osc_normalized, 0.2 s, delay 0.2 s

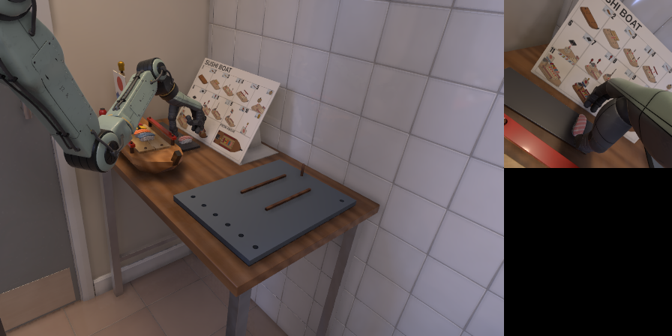R 487 500 898, 5 1 -100, 94 34 5, 63, tips 19 15 148, 31 97 150, 8 97 150, -13 49 80. Base. Camera 230 -644 1372, 37 80 -46, 92 -37 10

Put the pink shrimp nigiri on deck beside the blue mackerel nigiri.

[-0.002, -0.004, -0.051, 0.000, 0.000, 0.000, -0.09, 0.000, 0.000, 0.000, 0.000, 0.000, 0.000, 0.000, 0.000, 0.000, 0.000, 0.000, 0.000, 0.000, 0.000, 0.000]
